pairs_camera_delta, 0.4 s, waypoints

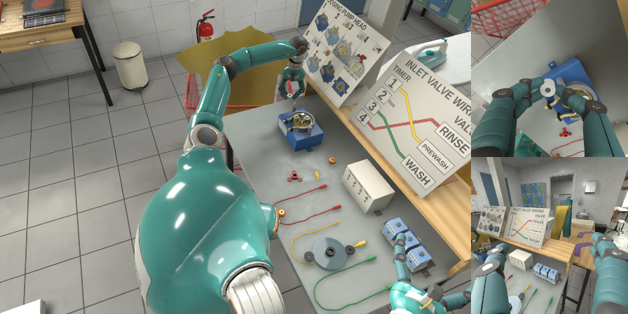R 396 205 638, 67 -53 53, 75 47 -47, 126, tips 0 -75 146, 12 74 147, -12 74 147. L 236 -265 1400, 0 65 76, 96 21 -19, 16, tips 0 17 146, 12 -17 147, -12 -16 146. Base. Camera 1050, -1 -65 -76

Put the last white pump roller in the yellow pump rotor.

R: position x=+0 y=-1 z=+0 rotation rx=+0.2 ry=-0.2 rz=+0.0 | L: position x=+30 y=+21 z=-84 rotation rx=-0.4 ry=-6.7 rz=-7.2 grip=-15 thumb thumb_x=+0 thumb_y=-3 thumb_z=-1 index index_x=+0 index_y=+4 index_z=-1 middle middle_x=+0 middle_y=+2 middle_z=-1 | base forward=+0 left=+0 turn_left=+0.0
